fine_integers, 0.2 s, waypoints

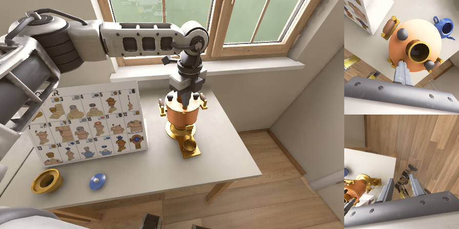R 319 -320 363, 0 0 -100, -73 -68 0, 42. L 472 34 221, 5 1 -100, 75 -66 3, 0. Base. Head 11 46. Camera 119 15 523, 68 13 -72, 19 -98 0
31876,-31994,36341,-28756,12588,75,4170,47191,3362,22127,28508,12987,812,0,0,0,0,1899,8058

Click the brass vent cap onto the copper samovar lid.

31911,-31993,36377,-28757,12587,71,4170,47190,3364,22927,28487,12975,822,0,2,7,5,1905,8057
